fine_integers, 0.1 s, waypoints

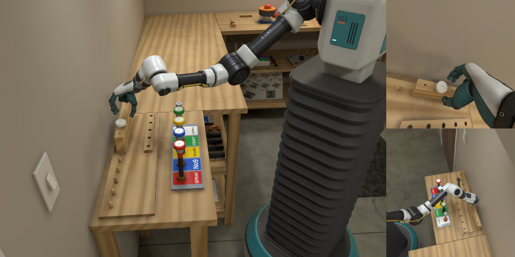R 576 -552 151, 11 -10 -99, 49 -86 14, 46, tips 15 16 124, 24 77 126, 6 78 126, -10 40 66, -22 40 59. Base. Camera 1108 364 784, -57 -59 -57, -70 71 -3
57589,-55214,15085,29107,7831,1186,4646,1487,1594,12431,2397,7709,12589,646,7770,12551,-992,4047,6580,-2157,3962,5915,0,0,0

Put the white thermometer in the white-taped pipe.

58899,-56329,13481,29035,7775,1272,4718,1487,1601,12432,2406,7752,12591,642,7719,12548,-997,3997,6573,-2158,3913,5956,-35,-4,5
